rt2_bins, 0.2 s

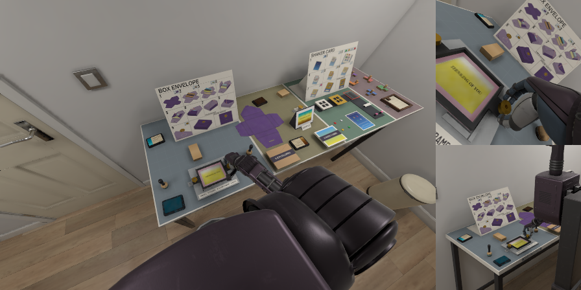R 353 -232 40, 0 -1 -100, 100 -3 0, 27, tips 11 21 104, 20 60 105, 5 60 105, -8 33 52, -18 33 46. Base. Head -28 57. Camera 110 -33 712, 48 -26 -84, -48 -88 0

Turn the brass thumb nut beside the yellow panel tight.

0 127 128 128 128 129 210 152 129 127 128 128 127 128 128 127 128 128 129 130 128 128 131 128 128 128 128 128
